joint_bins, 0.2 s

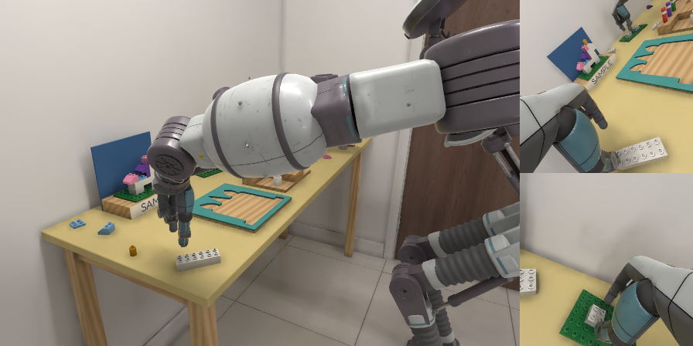R joints 121 4 -90 69 -131 82 -98, 909 175 57, 0 0 -100, 97 -23 0, 21, tips 22 30 153, 22 87 155, 9 55 81. L joints 71 103 -51 94 129 -45 -51, 583 693 82, 1 1 -100, -87 49 -1, 28, tips 21 -25 153, 22 -92 155, 9 -54 93. Torso joints 281. Base. Camera 91 1189 461, 46 -82 -34, -87 -49 -1

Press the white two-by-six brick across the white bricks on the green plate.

130 142 129 151 129 145 147 62 128 127 128 128 129 128 128 128 132 134 131 115 130 143 120 94 60 128 128 128 128 128 128 128 128 128 128 128 128 128
